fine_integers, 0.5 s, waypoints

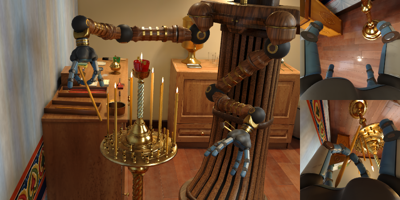R 876 -309 323, 16 33 -93, -26 92 28, 4, tips 0 -12 163, 116 0 176, 0 12 163, -116 0 177. L 520 251 -7, 69 -13 -71, -16 -99 2, 195, tips 0 110 179, 110 0 179, 0 -110 179, -110 0 179. Camera 1906 985 852, -71 -62 -34, -67 74 4
87575,-30940,32302,-3444,28858,4593,415,0,-1162,16287,11611,-13,17646,16,1212,16325,-11568,-27,17682,51973,25082,-680,28220,-2221,11627,19540,0,10977,17882,10978,-1,17882,-3,-10984,17878,-10980,6,17881

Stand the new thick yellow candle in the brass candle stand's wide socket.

94903,-20419,32660,-6907,27606,5257,0,0,-269,15589,11573,-13,17662,-71,-290,15124,-11530,-26,17699,51991,25101,-686,28211,-2227,11623,19540,0,10980,17881,10987,-1,17877,-6,-10987,17877,-10987,6,17877
